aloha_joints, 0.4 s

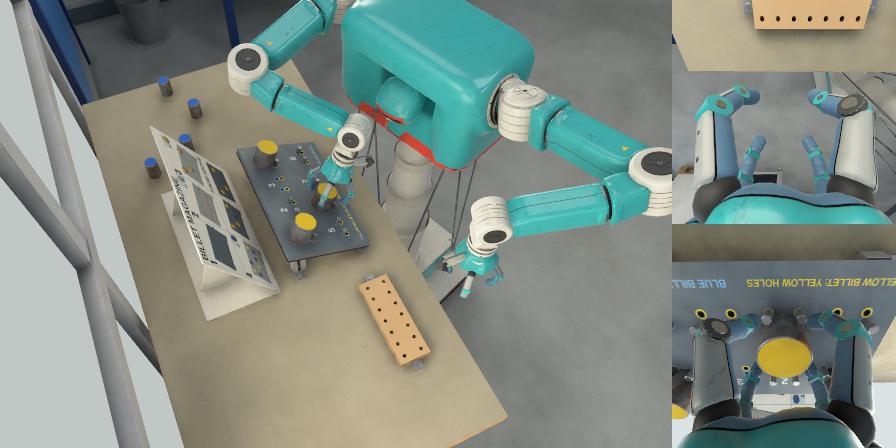R joints 85 19 -89 116 64 -91 91, 337 -25 104, 33 -11 -94, 87 43 25, 70, tips 0 -41 123, 41 0 122, 0 42 123, -42 0 123. L joints 96 102 -99 130 -81 74 -21, 324 402 215, 0 1 -100, 43 -90 0, 70, tips 0 42 123, 42 0 123, 0 -42 123, -42 0 123. Torso joints 512. Base. Camera 926 605 1303, -38 -38 -84, -71 70 0
[1.671, 1.782, -1.736, 2.272, -1.406, 1.299, -0.370, 0.56, 0.000, 0.042, 0.123, 0.042, 0.000, 0.123, 0.000, -0.042, 0.123, -0.042, 0.000, 0.123, 1.490, 0.337, -1.559, 2.016, 1.117, -1.588, 1.585, 0.55, 0.000, -0.041, 0.123, 0.041, 0.000, 0.122, 0.000, 0.042, 0.123, -0.042, 0.000, 0.123, 0.512, 0.000, 0.000, 0.000]

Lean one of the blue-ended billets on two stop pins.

[1.671, 1.781, -1.736, 2.271, -1.406, 1.300, -0.369, 0.55, 0.000, 0.042, 0.123, 0.042, 0.000, 0.123, 0.000, -0.042, 0.123, -0.042, 0.000, 0.123, 1.529, 0.355, -1.501, 2.075, 1.180, -1.638, 1.609, 0.51, 0.000, -0.037, 0.123, 0.038, 0.000, 0.123, 0.000, 0.038, 0.123, -0.038, 0.000, 0.123, 0.512, 0.000, 0.000, 0.000]
